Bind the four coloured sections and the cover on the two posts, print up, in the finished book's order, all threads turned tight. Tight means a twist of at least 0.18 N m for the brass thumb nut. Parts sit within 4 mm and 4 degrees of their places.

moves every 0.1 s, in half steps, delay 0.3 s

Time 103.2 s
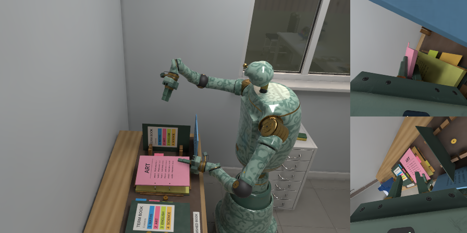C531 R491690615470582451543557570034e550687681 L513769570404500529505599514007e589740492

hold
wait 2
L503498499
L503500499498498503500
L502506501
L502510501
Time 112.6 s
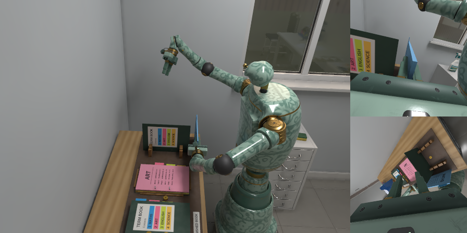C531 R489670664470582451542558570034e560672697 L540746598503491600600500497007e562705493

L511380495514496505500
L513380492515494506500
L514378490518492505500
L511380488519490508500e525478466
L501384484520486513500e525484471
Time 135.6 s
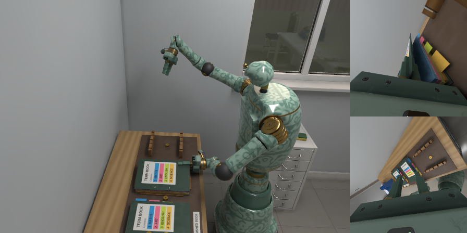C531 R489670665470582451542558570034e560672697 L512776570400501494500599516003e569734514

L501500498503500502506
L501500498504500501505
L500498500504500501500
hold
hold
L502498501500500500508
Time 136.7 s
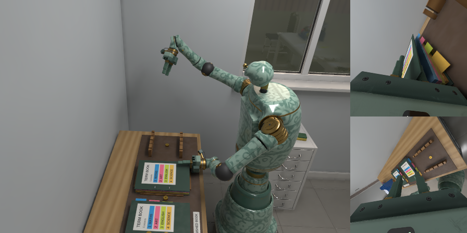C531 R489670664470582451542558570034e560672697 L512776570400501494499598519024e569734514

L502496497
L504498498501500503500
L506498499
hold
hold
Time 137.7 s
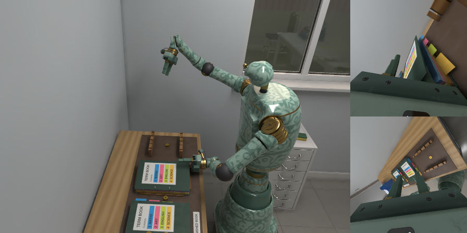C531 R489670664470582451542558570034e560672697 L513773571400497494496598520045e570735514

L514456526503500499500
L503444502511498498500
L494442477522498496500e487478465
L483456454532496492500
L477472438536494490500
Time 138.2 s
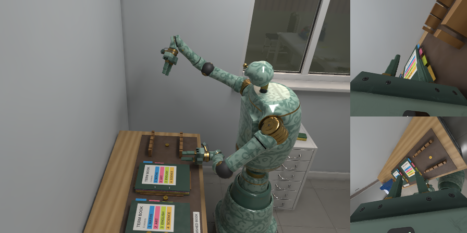C531 R489670665470582451542558570034e560672697 L518769583400497494496598520045e571739522

L475488430537492491500
L473494429537490491500
L475498430538490490500
L477500431538490490497
L478502432536488490500
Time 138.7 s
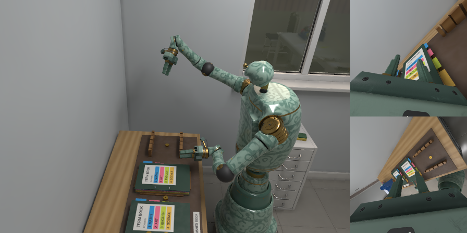C531 R489670664470582451542558570034e560672697 L514759572401506490501589546045e570733509

L480504433536486490500e511478452
L480504436537486489500e513478453
L481502439535486487500e515480457
L484500441534484489500e519484462
L488500443534482489500e519484465
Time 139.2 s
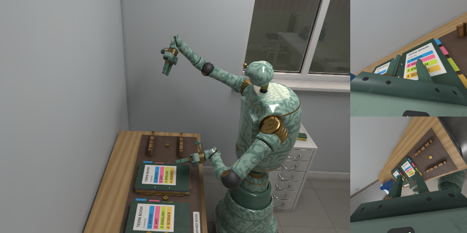C531 R489670664470582451542558570034e560672697 L508760554403520484502568573042e574729494

L489502449534482489500e517486468
L490500450534482489500e515486471
L491500453531480490500
L493498457531478490500
L495498461531478490500
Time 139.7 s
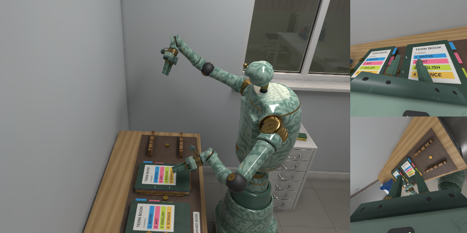C531 R489670664470582451542558570034e560672697 L504760539409535479495542591042e578724484

L496498463531478490497
L496498466531476490500
L497498472529474489500
L498496474528474490500
L500496476528474490500
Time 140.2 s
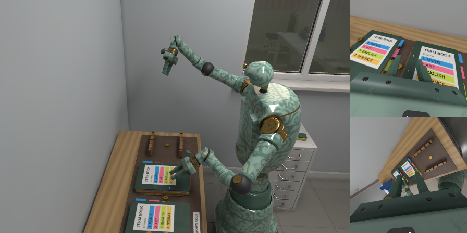C531 R489670664470582451542558570034e560672697 L502760527417550474479515597039e582721479

L500498478527472492500
L502498482526472491500
L502496487526472491500
L502496489526470491500
L503496492524468492500
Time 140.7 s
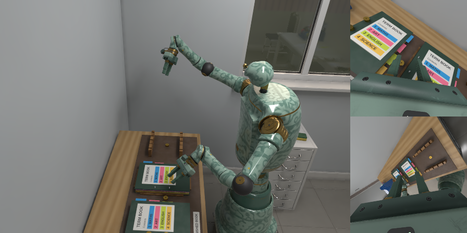C531 R489670664470582451542558570034e560672697 L502760521429564471457493590039e583721478

L502496494523470494500e489496509
L502496497523470494500
L504498498522468493497
L504500501522466493500
L502498504522466493500
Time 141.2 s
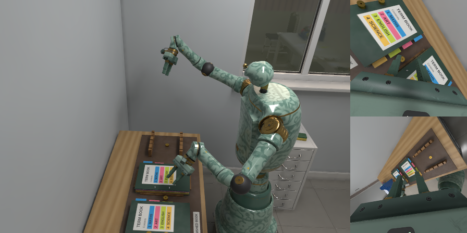C531 R489670664470582451542558570034e560672697 L502759518441575469434478571039e581721480

L503498507521466495500
L503498509519466496500
L503498509518464495500
L502500511518464495500
L503502514517464497500
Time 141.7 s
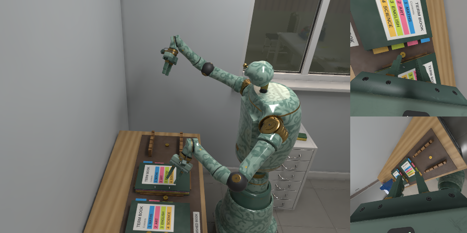C531 R489670664470582451542558570034e560672697 L503759519455584470415470543036e577722484

L503502517517464497500
L503502517517464497500
L500502517516464498500
L501502520514462497500
L502502523514462497500
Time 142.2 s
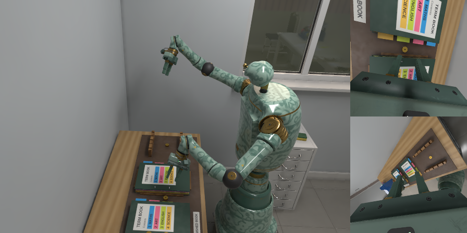C531 R489670664470582451542558570034e560672697 L504759522468590471405469508036e573722489

L502504523513464499500
L500504522513462499500
L500504524513462499500
L500504524513462499500
L499504526513462499500
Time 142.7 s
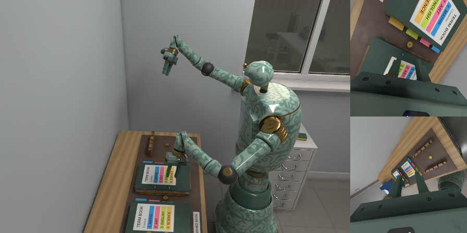C531 R489670665470582451542558570034e560672697 L504760527479594474408472472036e568721495

L499504526512462501500
L501506527510462500500
L499506526510462500500
L498504528510462500500
L499506531510460500500
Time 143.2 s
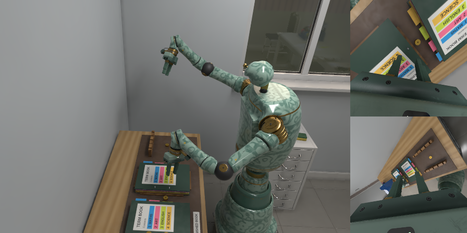C531 R489670664470582451542558570034e560672697 L503762534488597478424477439036e565720500

L499506531510460500500
L499506531509462501500
L497506529509462501500
L497506529509462501500
L496506531509460501500
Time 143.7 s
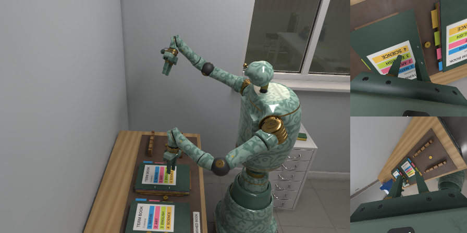C531 R489670664470582451542558570034e560672697 L503764541495599484450484415036e561719506

L496506531509460501500
L496508531509460501500e496506524
L496508531509462501500e498508525
L495508533509462501500
L495506533509462501500
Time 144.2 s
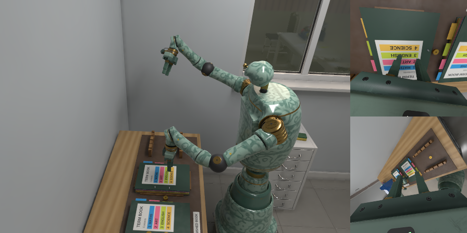C531 R489670664470582451542558570034e560672697 L501766549499600490484490402036e559718512

L495506528506466502500
L496506524506470502500
L497506519506474502500
L497504515504480501500
hold
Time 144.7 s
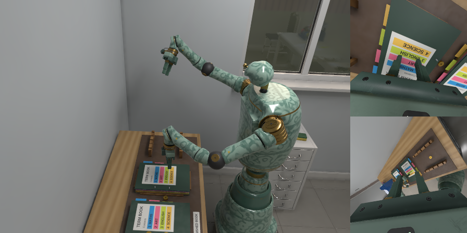C531 R489670665470582451542558570034e560672697 L500768557500600497518497402036e558719518

hold
hold
hold
hold
B500499496
B501498485
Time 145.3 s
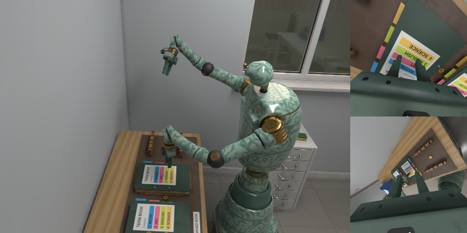C531 R489670664470582451542558570034e560672697 L499769561500600500531500405036e558719520

B503496469
B505493454
B506491441
B507489432
B507489427
L502498501 B507489428
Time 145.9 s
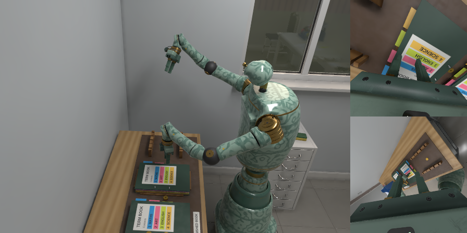C531 R494669677466582453548557567034e567672705 L496769573500600500524500403036e551719528

B506489430
B505490439
B505492450
B504495465
B502498481
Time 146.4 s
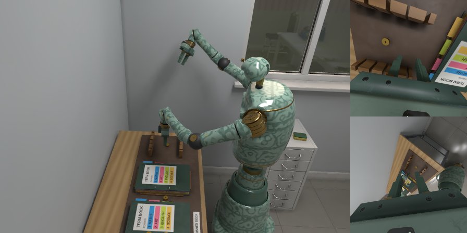C531 R517670718456582463563558552034e595672725 L492769616500600500499500400036e535719558

hold
hold
hold
hold
hold
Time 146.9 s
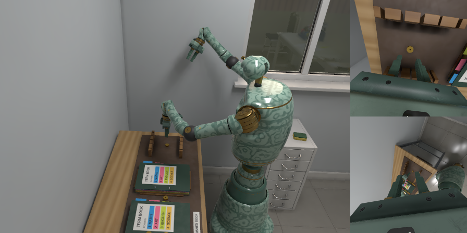C531 R530670733452582468568558545034e608672732 L494769635500600499487499401036e530719573

hold
L501502498
L501522498
L501544498
L502556497
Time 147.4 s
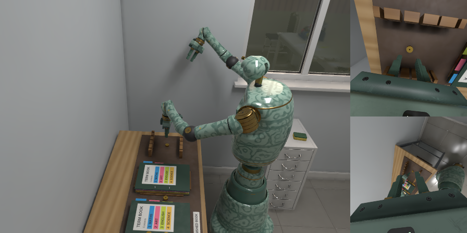C531 R530670733452582468568558545034e608672732 L494769635500600500488500401036e530719573

L502554497
L502548497
L502536497502500501500
L502522497
hold
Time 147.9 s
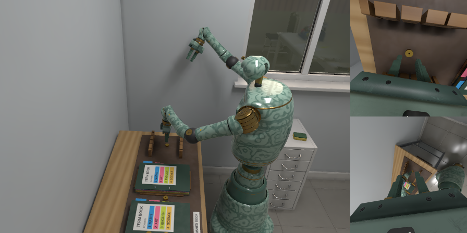C531 R530670733452582468568558545034e608672732 L495780634500600500487500401036e533723573

hold
L500498500
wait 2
L498514499
L499528497
L501530498
L502522501
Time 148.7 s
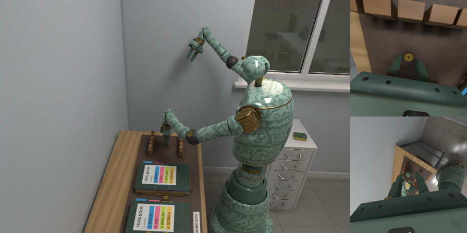C531 R530670733452582468568558545034e608672732 L495785634500600500487500401036e534725573

L502512501
hold
hold
L499498497500500500477
hold
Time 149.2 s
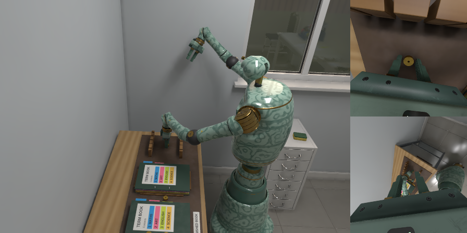C531 R530670733452582468568558545034e608672732 L495791634500600500487500401036e535727575

hold
hold
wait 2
L502464501
L501428498
L498402492500496500500
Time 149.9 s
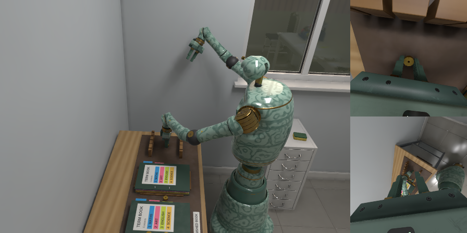C531 R530670733452582468568558545034e608672732 L495791634500600500487500401025e535727574

L496398478500490500500
L488414453501478498500
L482442427501468498500
L477470412502462497500
L478488408501460496500
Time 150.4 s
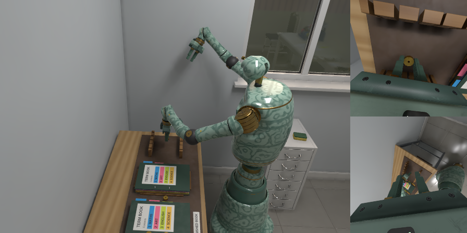C531 R530670733452582468568558545034e608672732 L494773632499600501491500400025e531723570

L481500407499460497500
L481504410501460498500
L484506409501460498500
L483508407499458497500
L485508408498460499500
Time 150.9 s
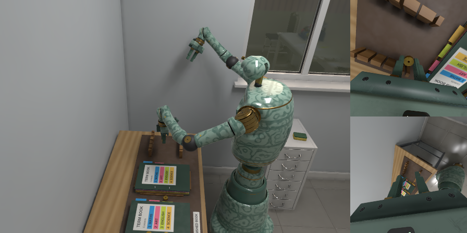C531 R530670733452582468568558545034e608672732 L489766611500600502523501403025e528720550

L487508409500460500500
L488508410501460498500
L488508410499460497500
L491506410498460499500
L491504410498460499500e525492442
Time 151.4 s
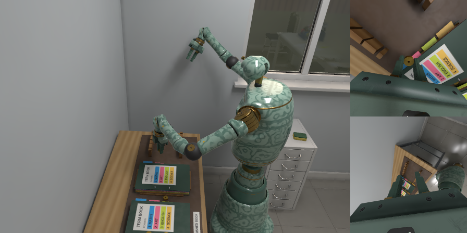C531 R530670733452582468568558545034e608672732 L485768587500600502556502417025e531719531

L494504409500462500500
L493506411500460500500
L494504409498460499500
L497504411498460499500
L498502414497462501500
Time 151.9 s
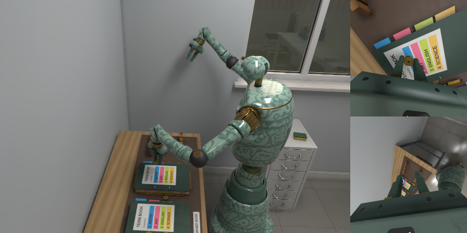C531 R530670733452582468568558545034e608672732 L483770564501600502582501443025e537716515

L498500417497462501500
L500500425498464499500
L502500436498468499500
L503500449499476502500
L502498461499482502500
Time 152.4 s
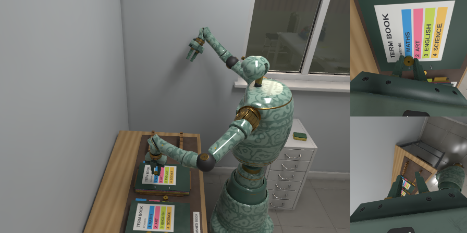C531 R530670733452582468568558545034e608672732 L482771541500600501597500475025e544711503

L501498477500490500500
hold
hold
hold
hold
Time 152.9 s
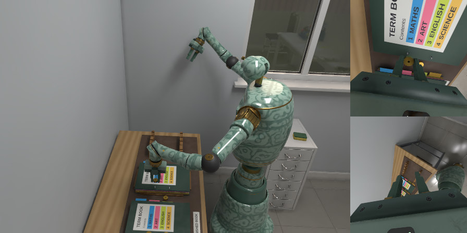C531 R530669733452582468568558545034e608672732 L482771528500600500600500496025e547707498

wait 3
L498518499
L497536498
L498540499
L498528499
L500514500
